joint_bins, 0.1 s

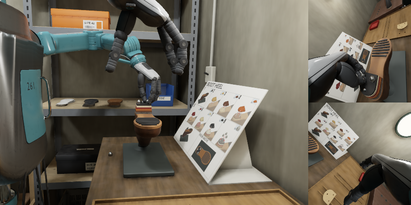R joints 68 72 -26 135 -101 102 -128, 387 -310 317, 0 0 -100, 100 0 0, 96, tips 15 -12 123, 21 106 124, 4 106 125. L joints 111 42 -107 112 80 -47 31, 485 98 201, 0 1 -100, -71 70 1, 7, tips 15 -33 124, 24 -56 126, 6 -54 126. Torso joints 344. Base. Camera 308 -702 314, 24 96 -15, 97 -24 2

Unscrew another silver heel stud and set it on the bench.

128 129 128 128 128 128 128 255 128 128 128 128 128 128 128 128 128 124 121 135 134 109 101 175 0 128 128 128 128 128 128 128 128 128 128 128 128 128
